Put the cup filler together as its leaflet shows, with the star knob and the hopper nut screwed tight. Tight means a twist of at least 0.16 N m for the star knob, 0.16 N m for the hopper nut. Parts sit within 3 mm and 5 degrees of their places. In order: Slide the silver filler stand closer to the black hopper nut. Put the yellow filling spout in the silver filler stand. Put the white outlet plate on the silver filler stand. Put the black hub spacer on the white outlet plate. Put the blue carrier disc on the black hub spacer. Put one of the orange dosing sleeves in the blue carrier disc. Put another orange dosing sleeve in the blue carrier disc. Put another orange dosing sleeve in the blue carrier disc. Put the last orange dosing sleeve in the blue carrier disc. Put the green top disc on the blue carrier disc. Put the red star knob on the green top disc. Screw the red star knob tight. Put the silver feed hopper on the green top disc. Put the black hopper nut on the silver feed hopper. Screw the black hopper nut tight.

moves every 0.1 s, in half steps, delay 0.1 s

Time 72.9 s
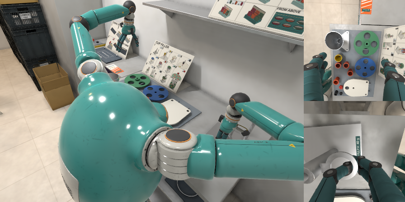C538 R587655378500600500430500429000t500498644i512498645m488498645e598582305 L464601523493599509577500564126t500575645i512426647m488426647e410560473

R496476491500498500500
hold
hold
R495474497
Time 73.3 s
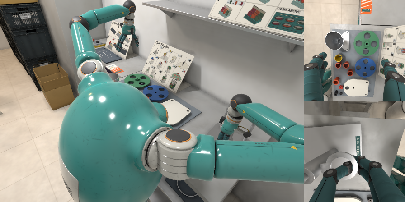C538 R588655376500600500431500427000t500498644i512498645m488498645e598582303 L464601523492599509577500564126t500575645i512426647m488426647e410560473

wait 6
R493474496
R490474498500502498500
R488474499
R486474499502502498500
R486474499502504500500
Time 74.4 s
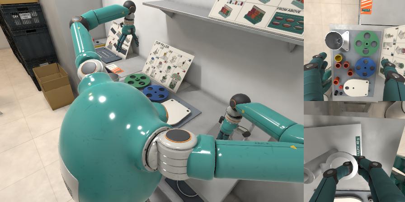C538 R587654377500600500430500428000t500498644i512498645m488498645e598582304 L464601523492599509577500564126t500575645i512426647m488426647e410560473

R486476499500504500500
R485476501500504500500
R483474503500504498500
R481474504502504498500
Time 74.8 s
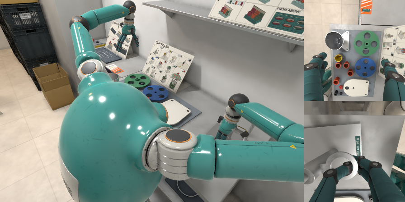C538 R585655377500600500428500431000t500498644i512498645m488498645e598582305 L464601523492599509577500564126t500575645i512426647m488426647e410560473

R479474504502506498500
R476474505500508500500
R474474507500508500500e499492514
R474474507500508500500e499492514
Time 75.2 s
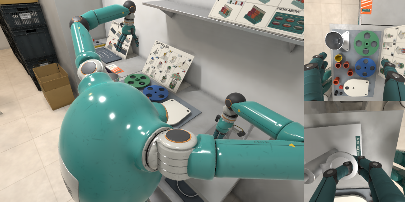C538 R582654378500600500424500435000t500498644i512498645m488498645e598582307 L464601523492599509577500564126t500575645i512426647m488426647e410560473

R472474508502510498500e499490514
R469474510502510498500e501490516
R469474510500510500500e500490518
R469474510500510500500e500490518
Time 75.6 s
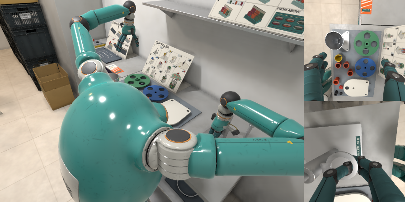C538 R578654380500600499419500441000t500498644i512498645m488498645e599582310 L464602523492599509577500564126t500575645i512426647m488426647e410560473

R469474512502510500500e498490518
R469476510502510500500e498492518
R469474512502510498500e498490520
R469474512502510500500e497490522
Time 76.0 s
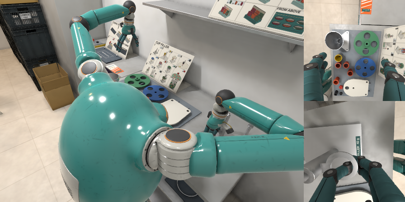C538 R573654383501600500415500447000t500498644i512498645m488498645e599583314 L464601523492599509577500564126t500575645i512426647m488426647e410560473

R469474512502510500500e497490522
R471474512500510500500e497490524
R470474514500510500500e497492526
R470474514502512498500e497490524
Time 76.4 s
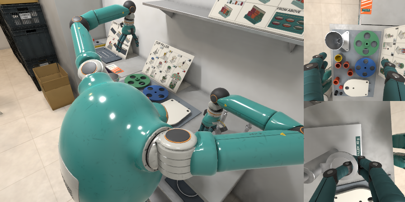C538 R569654386500600499411500454000t500498644i512498645m488498645e599583319 L464601523492599509577500564126t500575645i512426647m488426647e410560473

R470474514502510498500e497490524
R470474514502510500500e495490523
R472472515502510500500e495488523
R475474513502508500500e495490522
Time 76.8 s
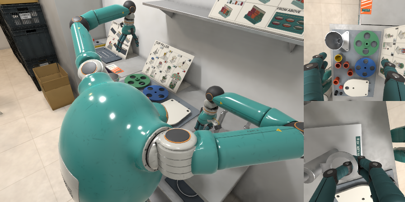C538 R565654389501600500408500461000t500498644i512498645m488498645e598583323 L464601523493599509577500564126t500575645i512426647m488426647e410560473

R478476509502506500500e496492518
R482474508502504500500e495488513
R485474505e496488509
Re497488505
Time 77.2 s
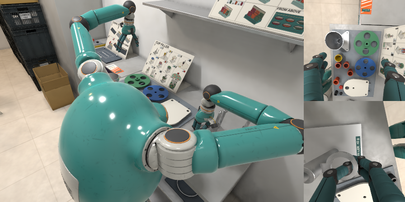C538 R564654390500600499406500465000t500498644i512498645m488498645e598584326 L464601523493599509577500564126t500575645i512426647m488426647e410560473

Re497488503
Re498488502
Re498486502
Re498486502
Re498488502
Re498488502
Re498488502
Re498488502
Re498488502
Re498488502
Re498488502
R492480500e498490502
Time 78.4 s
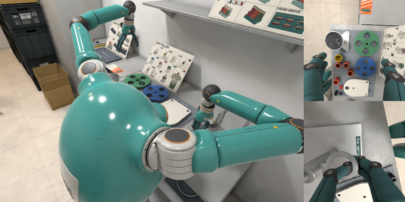C538 R563654391500600499406500465000t500498644i512498645m488498645e598584326 L464601523492599509577500564126t500575645i512426647m488426647e410560473

R492484498e498492502
R494488499e498494502
R496488499e498496502
Re498494502
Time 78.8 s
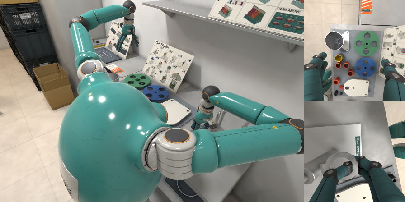C538 R563656390500600500407500464000t500499643i512498645m488498645e598585326 L464601523493599509577500564126t500575645i512426647m488426647e410560473

Re498492502
Re498490502
Re498490502
R498482500e498490502
Re498492502
R498502500t500520487i500486491m500486491e498492502
R497500497t500505497i500498498m500498498
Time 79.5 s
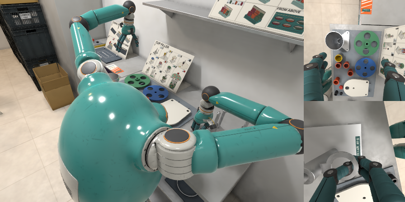C538 R563656390500600500407500464000t500499643i512498645m488498645e598585326 L464601523492599509577500564126t500575645i512426647m488426647e410560473

Rt500492502i500508501m500508501
Rt500483502i500516501m500516501
R497496497t500481502i500519501m500519501
R498480498
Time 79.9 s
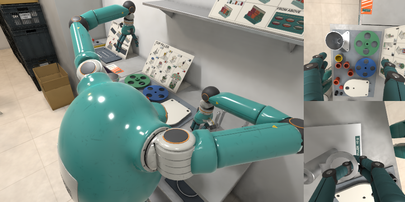C538 R563656390500600501407500464000t500496643i512503645m488503645e598584326 L463602523492599509577500564126t500575645i512426647m488426647e410560473

R500462498
R500454498
R500458498
R500472500
